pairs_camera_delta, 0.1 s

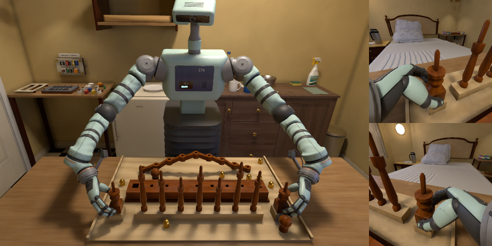R -227 264 721, 70 64 31, 1 42 -91, 43, tips 13 11 105, 20 67 105, 5 67 106. L 321 267 729, -71 64 29, -1 -42 91, 44, tips 12 -11 105, 20 -67 105, 6 -67 105. Base. Camera 611, 1 -91 -42

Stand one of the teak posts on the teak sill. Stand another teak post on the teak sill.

R: position x=+1 y=+3 z=+2 rotation rx=+0.0 ry=+0.0 rz=+0.1 grip=-8 thumb thumb_x=+0 thumb_y=+4 thumb_z=+0 index index_x=+0 index_y=-5 index_z=+0 middle middle_x=+0 middle_y=-5 middle_z=+0 | L: position x=-1 y=+2 z=+1 rotation rx=-0.1 ry=+0.0 rz=-0.1 grip=-8 thumb thumb_x=+0 thumb_y=-4 thumb_z=+0 index index_x=+0 index_y=+5 index_z=+0 middle middle_x=+0 middle_y=+5 middle_z=+0 | base forward=+0 left=+0 turn_left=+0.0
